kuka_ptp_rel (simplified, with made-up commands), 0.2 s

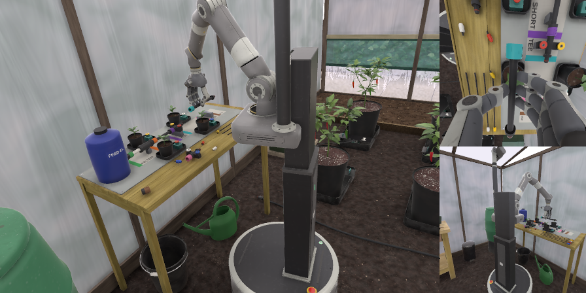R joints 7 29 -29 107 6 54 -48, 519 -263 187, 4 0 -100, 97 -22 4, 10, tips 0 -18 175, 30 15 178, 0 15 178, -30 15 178. Torso joints 858. Base. Camera -309 1227 794, 39 -79 -47, -92 -39 -11

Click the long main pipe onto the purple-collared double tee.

PTP_REL {A1 3.56, A2 6.11, A3 1.61, A4 -8.13, A5 1.50, A6 2.14, A7 -1.68}
GRIP(0.0)
